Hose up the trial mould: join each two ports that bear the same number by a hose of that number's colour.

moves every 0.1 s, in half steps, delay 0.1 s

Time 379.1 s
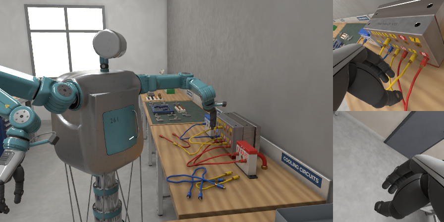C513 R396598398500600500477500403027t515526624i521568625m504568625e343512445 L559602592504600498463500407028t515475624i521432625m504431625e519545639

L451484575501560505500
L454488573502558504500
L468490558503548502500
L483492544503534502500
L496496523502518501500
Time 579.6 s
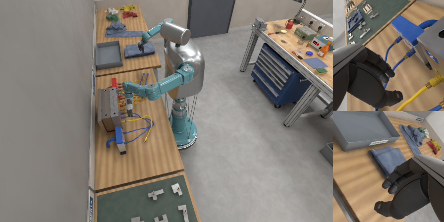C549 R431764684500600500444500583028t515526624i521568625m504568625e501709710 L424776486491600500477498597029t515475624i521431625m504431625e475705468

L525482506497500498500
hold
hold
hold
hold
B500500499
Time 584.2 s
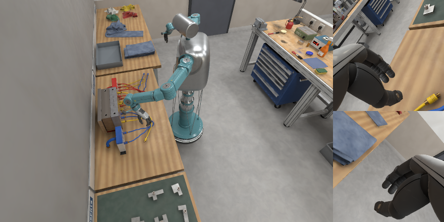C549 R494764732500600500476500597028t515526624i521568625m504568625e570708732 L454775455499600493407501537028t515475624i521432625m504431625e499709472

hold
hold
L496512475
L493526451498498499500
L496554458e473510513
L497578480
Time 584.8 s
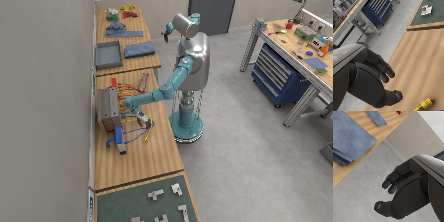C549 R494764732500600500476500597028t515526624i521568625m504568625e570708732 L453781449499600492407502536028t515475624i521432625m504431625e496711474

L497588493499500502500
L500590500
L500592500
L500590500
L500580503
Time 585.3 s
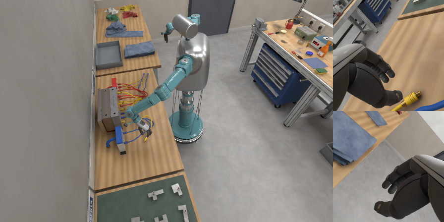C549 R494764732500600500476500597028t515526624i521568625m504568625e570709732 L453805448499600492407502536028t515475624i521432625m504431625e488721480

L499566509
L497548515
L495532521
L496526516
L500526507
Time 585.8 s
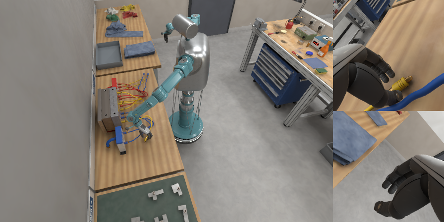C549 R494764732500600500476500597028t515526624i521568625m504568625e570709732 L452818451499600492407502536028t515475624i521432625m504431625e484729485

L500518503
L500508500
hold
Lt500497500i500502500m500502500
Lt500495500i500504500m500505500
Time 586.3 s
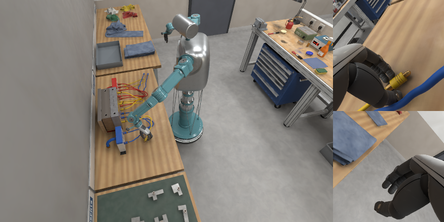C549 R494764732500600500476500597028t515526624i521568625m504568625e570709732 L452820452499600492407502536028t515474624i521432625m504432625e483731486

Li500504500
Lt500495500i500504500m500504500
Lt500494500i500504500m500504500
Li500504500m500504500
Lt500493499i500505500m500504500
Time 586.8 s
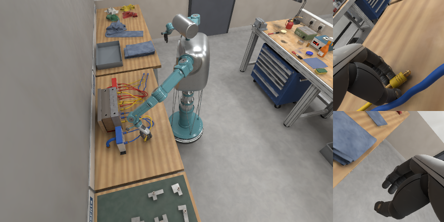C549 R494764732500600500476500597028t515526624i521568625m504568625e570709732 L452819452498600492407501536017t515470625i521438625m504439625e483731486

Lt500493499i500503500m500505500
Lt500497499i500499500m500505500
Lm500505500
Lt501489497i500507498m500502499
Lt502474491i499518494m500506497
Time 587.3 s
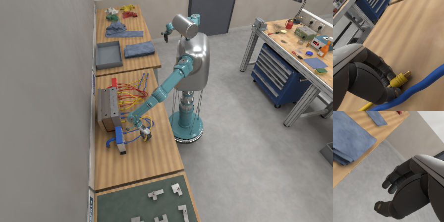C549 R494764732500600500476500597028t515526624i521568625m504568625e570709732 L452819451498600492407501536013t515469625i521439625m504443625e483731486

Lt504461482i498526489m501510494
Lt505459479i498527487m501512494
hold
Lm500512494
L503506500t505460479
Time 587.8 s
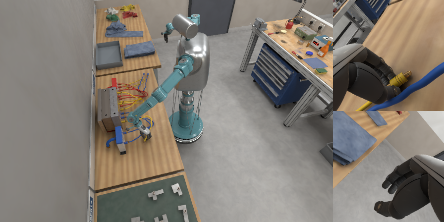C549 R494764732500600500476500597028t515526624i521568625m504568625e570709732 L452820452498600492407501536010t515466624i521441625m505443625e483731486

Li498527487m500513494
L502508501
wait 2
L504490495
L503472490e507472487
L503452482
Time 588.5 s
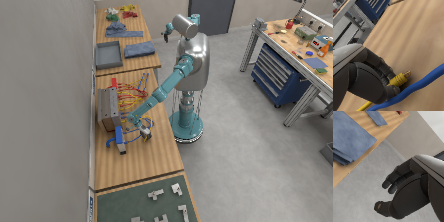C549 R494764732500600500476500597028t515526624i521568625m504568625e570709732 L452817451498600492407501536010t515466624i522441625m505443625e484728485

L504440481
L503426485
L501416496499500502500
L498410506499504502500
L497410515499508502500
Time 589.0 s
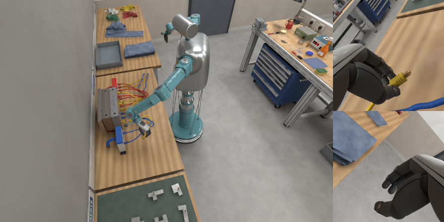C549 R494764732500600500476500597028t515526624i521568625m504568625e570709732 L452797448497600491407501537010t515466624i522441625m505443625e492716477

L491406530500514500500
L486404547500518500500
L480404562500526500500
L472410576500532503500e508470496
L463428592500538503500e489472505
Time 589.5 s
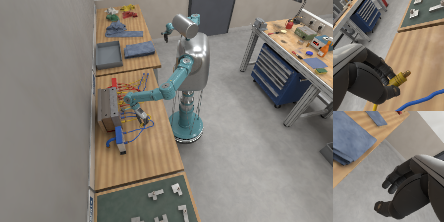C549 R494764732500600500476500597028t515526624i521568625m504568625e570708732 L448773462494599491416499554010t515466624i522441626m505443625e498708473

L458448603502540501500e471476516
L452474611500540500500e454484526
L448490613500540503500e445486535
L445506613500542503500e440490543
L443514609503540502500e438492549
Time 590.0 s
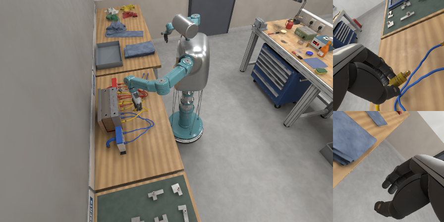C549 R494764732500600500476500597028t515526624i521568625m504568625e570709732 L435766490489599494442498581010t515466624i522441625m505442625e487703480

L444528595503538502500
L445542576503536502500
L448556551502534501500
L452564532502530501500
L462562512502522501500
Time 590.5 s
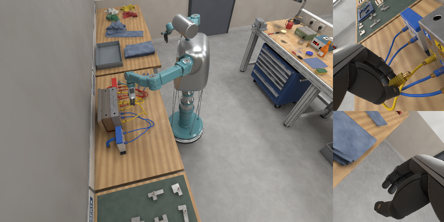C549 R494764732500600500476500597028t515526624i521568625m504568625e570709732 L421778509486599499470497595010t513466624i522441625m505442626e474707492

L471552499502514501500t507459479i498527487
L485530494502508501500
hold
hold
hold
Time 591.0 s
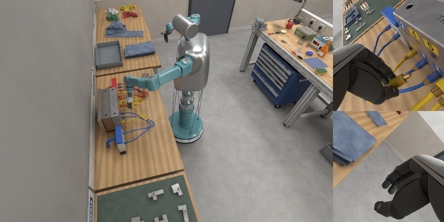C549 R494764732500600500476500597028t515526624i521568625m504568625e570709732 L417785509486599501478496597010t512466624i521441625m505442626e472710494

L500500500
hold
L490500497500494497500
L470498493500488493500
L456498493501482491500e469502547
L450498494503480490500
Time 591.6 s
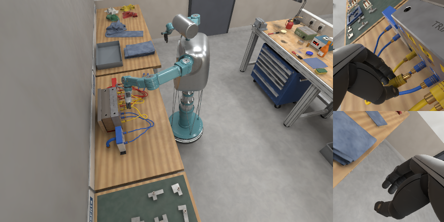C549 R494764732500600500476500597028t515526624i521568625m504568625e570709732 L412785507490599500470497595010t512466624i521441625m505442626e469711499

L457496494503484492500
L472498495
L479498495500496500500
L481500496
L481498499500498500500
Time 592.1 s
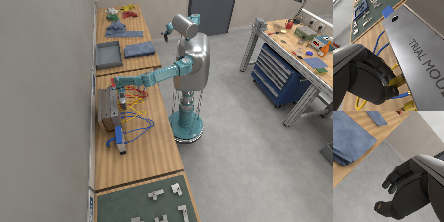C549 R494764732500600500476500597028t515526624i521568625m504568625e570709732 L404785506493600501462497593010t512466624i521441625m505441626e463713509

L481498499499496502500
L481498499
L484498501500498503500
hold
Li499529486m500517491
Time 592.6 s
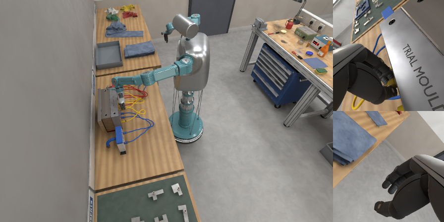C549 R495764732500600500476500597028t515526624i521568625m504568625e570709732 L402785506493600500460497592009t510464624i520440626m504440626e462714512

hold
hold
Lt510465483i499526488m502515493
Lt508481493i499513495m502507496
Lt506501500i500498499m501497499
Lt506509501i501493500m500493499
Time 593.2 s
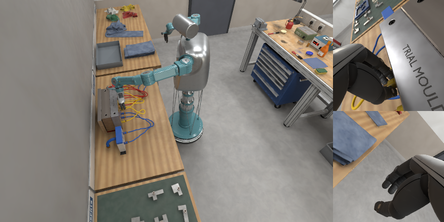C549 R495764732500600500476500597028t515526624i521568625m504568625e570709732 L402784506493600500460497592011t510465623i520439626m503438626e462714512

Lt507511501i501493499m501493499
Lt504510501i501494500m501495499
Lt501504500i500497500m502497499
Lt499500500i500500501m501500500
L506502499499506502500i500501500m500502500
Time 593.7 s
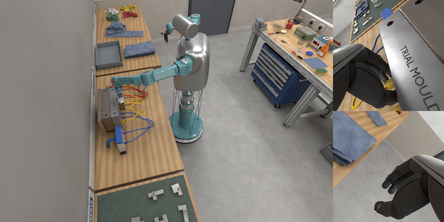C549 R494764732500600500476500597028t515526624i521568625m504568625e570709732 L401784506492600501460496592029t516475624i521431626m504431625e462714512

L516504499497514508500i500502500
L526506499496520512500
L530506499495524514500
L523504502497518510500
hold
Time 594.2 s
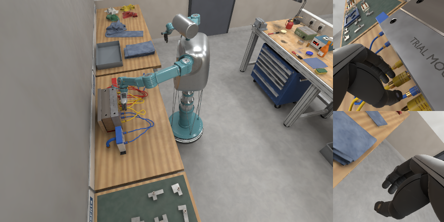C549 R494764732500600500476500597028t515526624i521568625m504568625e570709732 L406785506483599499476497597026t515474624i521433626m504433625e468711500

L500500500500502500500
hold
Lt500495500i500506500m500504501
hold
Lt500495500i500507500m500505500
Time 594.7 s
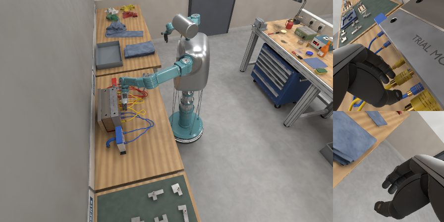C549 R494764732500600500476500597028t515526624i521568625m504568625e570709732 L406785506483599499477497597020t515471625i521437626m504435626e468711500

Lt500495500i500507500m500506500
Lt500495500i500507500m500506500
Lt500495500i500502499m500506500
Lt500495500m500506500
Lt500500499m500506499
